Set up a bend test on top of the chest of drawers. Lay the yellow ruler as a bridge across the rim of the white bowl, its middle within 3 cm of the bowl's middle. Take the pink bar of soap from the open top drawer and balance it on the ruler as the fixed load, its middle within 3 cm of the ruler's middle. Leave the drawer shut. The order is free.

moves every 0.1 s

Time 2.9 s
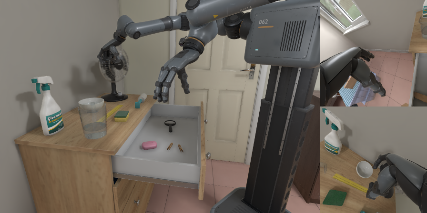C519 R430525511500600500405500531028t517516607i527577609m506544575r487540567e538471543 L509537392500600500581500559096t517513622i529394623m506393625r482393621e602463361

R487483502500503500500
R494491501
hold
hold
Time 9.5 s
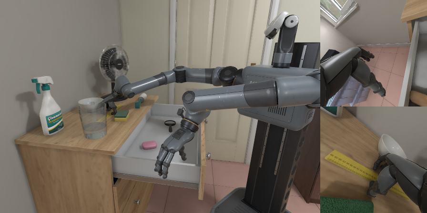C519 R422602513500600500406500534020t517521607i526571608m506544575r487540567e531547536 L509602392500600500581500559096t517513622i529394623m506393625r482393621e602528361

R500501500500500500500i500496501
Rt500502500i500496500
Rt500503500i500495500
Rt500502500i500495500
Ri500498499m500500499r500500499
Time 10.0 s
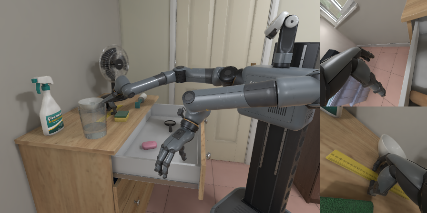C519 R422602513500600500406500534016t517523608i526567609m506544575r487540567e532547536 L509602392500600500581500559096t517513622i529394623m506393625r482393621e602528361

Rt500503499i500497499m500500497r500500498
Rr500500497
Ri500497499m500500497r500500497
Rm500500497
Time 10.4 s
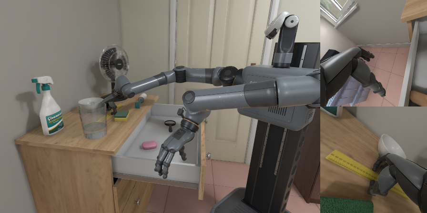C519 R422602513500600500406500534016t517523608i526567609m506544571r487540563e531547536 L509602392500600500581500559096t517513622i529394623m506393625r482393621e602528361

Rr500501498
R500501500
R500498499
R500494497
R500488495t501504499i500495499m500500499
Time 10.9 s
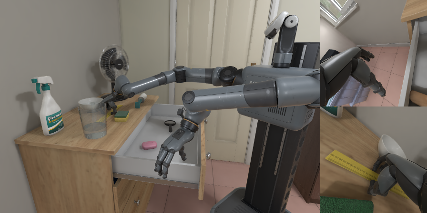C519 R422601512500600500406500534016t517524608i526568609m506544570r487541562e531546536 L509602392500600500581500559096t517513622i529394623m506393625r482393621e602528361

R500484494
R501481495t501506498i499493498m500500498r500500498
R501479498501499502500
R502473502503497505500t501508497i499492496m500500498r500501498
